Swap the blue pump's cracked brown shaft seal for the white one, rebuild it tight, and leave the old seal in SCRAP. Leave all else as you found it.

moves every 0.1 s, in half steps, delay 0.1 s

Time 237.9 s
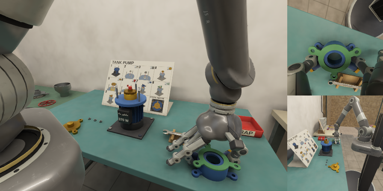C521 R554587334500600500401500511095t500440676i530625657m500558678r470622659e505437305

Rt500498500m500499500
Rt500503500i500497502m500492499r500501499
Rt500514499i500493506m500476496r500498501
Rt500526496i500493506m500461490r500495504
Rt500525496i500492506m500464491r500493505
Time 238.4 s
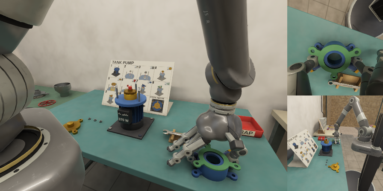C521 R554587334500600500401500511076t500447676i530621660m500546678r470618663e505437305

Rt500531494i500492506m500458488r500494504
Rt500529495i500492506m500460489r500496502
Rt500528495i500492505m500462490
Rt500526496i500492505m500463491r500503498
Rt500525496i500492505m500465491r500504497
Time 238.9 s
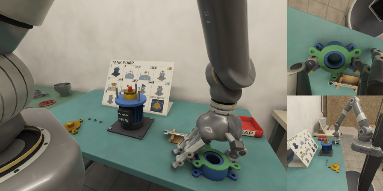C521 R554587334500600500401500511074t500448676i530610668m500546678r470604673e505438305

R499494502t500524496i500492505m500466492
R499482502i500492504
R499464502i500494503r500504497
R497436505501502498500t500523496i500496502m500466492
R490418508500504500500i500496501
